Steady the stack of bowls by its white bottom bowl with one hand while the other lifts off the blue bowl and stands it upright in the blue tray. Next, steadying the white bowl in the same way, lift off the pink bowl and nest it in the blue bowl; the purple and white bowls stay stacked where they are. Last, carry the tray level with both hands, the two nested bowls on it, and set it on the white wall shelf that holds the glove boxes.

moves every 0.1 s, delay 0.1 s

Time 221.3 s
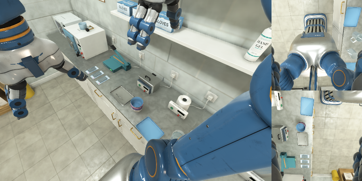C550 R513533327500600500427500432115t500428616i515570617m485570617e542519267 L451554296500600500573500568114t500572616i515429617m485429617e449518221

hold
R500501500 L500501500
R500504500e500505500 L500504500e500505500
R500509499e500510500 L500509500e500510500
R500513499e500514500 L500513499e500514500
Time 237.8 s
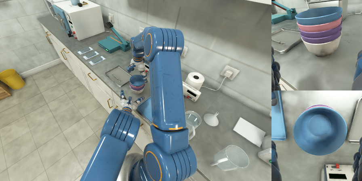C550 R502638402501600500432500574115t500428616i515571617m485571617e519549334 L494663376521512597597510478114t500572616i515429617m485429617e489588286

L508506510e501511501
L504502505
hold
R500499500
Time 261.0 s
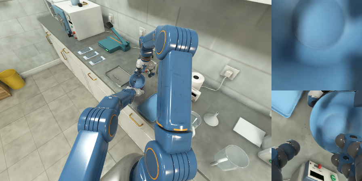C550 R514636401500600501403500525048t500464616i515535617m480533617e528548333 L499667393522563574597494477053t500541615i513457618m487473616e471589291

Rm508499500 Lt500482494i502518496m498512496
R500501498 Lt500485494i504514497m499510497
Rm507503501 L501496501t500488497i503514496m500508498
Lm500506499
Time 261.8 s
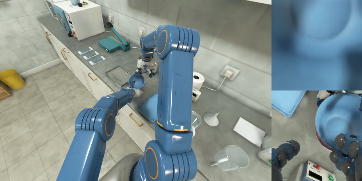C550 R515636401500600500402500521047t500464616i515535617m487531617e529547333 L499669392522566571597492477017t500521611i513472616m485491611e469590291

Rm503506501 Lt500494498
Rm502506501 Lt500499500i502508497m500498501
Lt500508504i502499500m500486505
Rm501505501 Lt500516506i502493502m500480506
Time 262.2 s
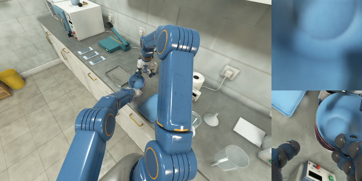C550 R515636401500600500402500521048t500464616i515535617m487534617e529547333 L499669392522566571597492477009t500517610i512476615m485493611e469590291

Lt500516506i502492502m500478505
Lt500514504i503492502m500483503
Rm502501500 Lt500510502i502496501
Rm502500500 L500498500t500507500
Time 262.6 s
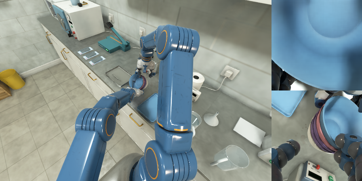C550 R515637401500600500402500521050t500464616i515535617m485538618e529547333 L499669393522566572597492477041t500534616i514469617m485472617e469590291

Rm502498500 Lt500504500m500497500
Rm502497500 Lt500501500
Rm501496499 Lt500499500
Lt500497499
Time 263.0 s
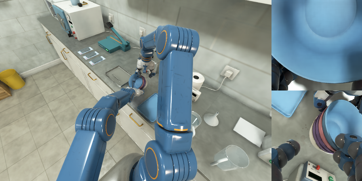C550 R515637401500600500402500521049t500464616i515535617m485536618e529548333 L499669393522566572597492477049t500539617i514467618m485468617e469590291

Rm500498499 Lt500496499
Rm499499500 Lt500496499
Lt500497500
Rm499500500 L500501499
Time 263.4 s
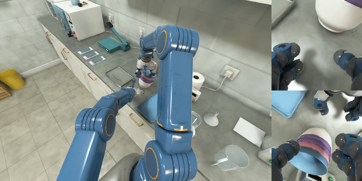C550 R514637401500600500402500521048t500464616i515535617m486535617e529548333 L499668393522566572597492477045t500536616i515467618m485468617e469590291

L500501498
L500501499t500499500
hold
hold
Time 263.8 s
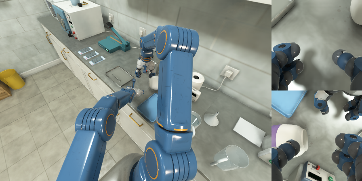C550 R515637401500600500402500521048t500464616i515535617m485535617e529548333 L499669393522566572597492477043t500534616i515467618m485468617e469590292

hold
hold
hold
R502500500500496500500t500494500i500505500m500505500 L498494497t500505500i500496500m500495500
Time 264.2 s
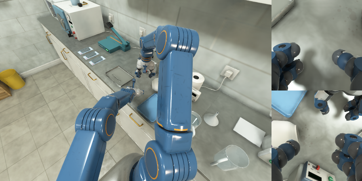C550 R515637401500600500402500521048t500464616i515535617m485535617e529548333 L499669393522566572597492477043t500534616i515467618m485468617e469590292

R505500501500492499500t500489500i500510500m500511500 L496487493t500510500i500490500m500489500
R507500501499489499500t500484500i500515500m500516500 L493483489t500515500i500485500m500484500
R508501501499487500500t500482500i500518500m500519500 L491482486501500500500t500518500i500482500m500482500
R510501502499485500500t500482500i500518500m500518500 L487482484502500500500t500519500i500480500m500481500
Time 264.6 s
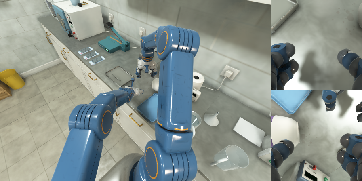C550 R517637401501600499400501508070t500453616i515545618m485545618e530548334 L496663389523565572597492477064t500544616i515458618m485457618e468583290

R510500502499483499500t500482500i500518500m500518500 L483482482502500500500t500518500i500483499m500483500
R510500502499482499500t500484500i500516500m500516500 L479484482504500500500t500518499i500480499m500480499
R511500502499482499500 L477487482506500500500t500513499
R511501502499482499500i500506499m500506499 L476490483507500501500
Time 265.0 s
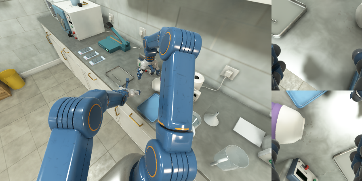C550 R521637402502600497402502482113t500432617i515567618m485567618e532550335 L488656381522561576597493477108t500566616i515435618m485435618e464570287

R510501502499482499500t500498499 L475492483507500501500e492484493
R511501502499482499500 L474493483507500500500t500502500m500499500
R511501502499483500500 L475492483508500500500
R511501502499483500500 L474493483508500501500
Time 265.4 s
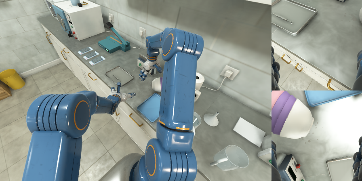C550 R526638403504600497411502455115t500429616i515570618m485570617e534551336 L477652374522552582597497476114t500572616i515429617m485429617e459562284

R510500502499482499500 L475493483508500501500
R511500502499482499500 L474493483508500500500
R510501502499482499500 L474492484508500500500e486496496
R510501502499482499500 L474492484508500500500
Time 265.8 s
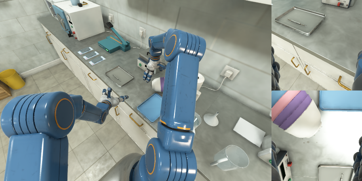C550 R531638404506600496427502432115t500428615i515570617m485570617e537553336 L465649366521542588597501476114t500572615i515429617m485429617e451559281

R511500502499483499500 L475493483508500501500
R511500502499483499500 L474493483508500501500
R510501502499482500500 L474492483508500500500
R510501502499482500500 L474493483508500500500e483501496
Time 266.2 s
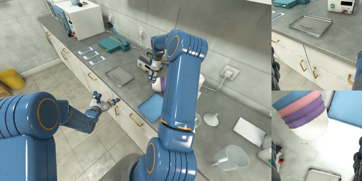C550 R535639406508600497448502415115t500428615i515570617m485570617e539554337 L454646358521531593597505476114t500572616i515429617m485429617e444557279

R511501502500482499500 L475493484508500500500e485502497
R511501502500483499500 L475493484508500500500
R510500502499484499500 L475493484508500501500
R508500502499486499500 L479494486507500501500
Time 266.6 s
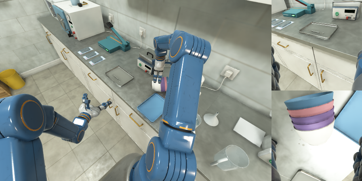C550 R540639407510599498473501404115t500428615i515570617m485570617e541555337 L442643351521520596597508477114t500572616i515429617m485429617e436557277

R507500502499488500500 L484495489505500500500
R506500501499491500500 L488496492504500500500
R504500500500494500500 L492497494503500500500
L496499497
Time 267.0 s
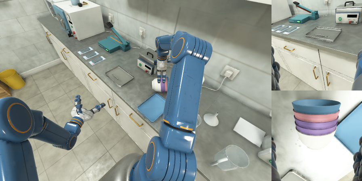C550 R543639407511599498490499401115t500428615i515570617m485570617e543556337 L435641346521513597597510478114t500572616i515429617m485429617e430558275

hold
L500500500
hold
hold
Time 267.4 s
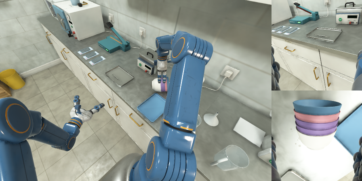C550 R543640407511599499491500400115t500428615i515570617m485570617e543556337 L435640346521512597597510478114t500572616i515429617m485429617e429559275

hold
L500499500
L500498501
hold
